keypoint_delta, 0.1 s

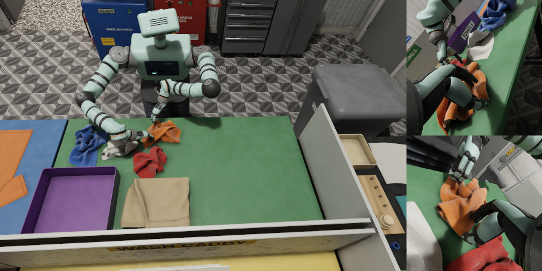R -256 1111 738, 9 100 4, 90 -10 42, 35, tips 13 16 104, 18 63 105, 3 63 105. L -212 1112 897, -4 100 -8, 45 9 89, 41, tips 13 -12 104, 18 -67 105, 3 -66 105. Base. Camera 1953, 4 81 58, 100 -5 0

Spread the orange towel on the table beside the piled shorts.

R500517501496500496504499501t500500500i500499500m500500500 L500517500502501505498501497t500500500i500501500m500500500 B500500500
